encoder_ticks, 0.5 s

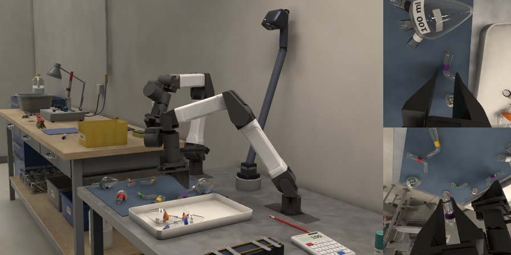R joints 23 -15 106 62 87 -20, 315 -198 1030, 40 23 -89, -67 73 -12, 18. L joints 47 35 73 74 88 32, 291 5 907, -6 2 -100, 26 97 0, 33. Camera 1057 1299 1331, -51 -85 -14, -85 52 1
2312,1882,3248,2753,3040,1815,18,2587,2451,2883,2894,3049,2415,33

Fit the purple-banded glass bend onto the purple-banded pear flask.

2312,1881,3249,2753,3040,1816,14,2587,2451,2931,2853,3051,2415,33
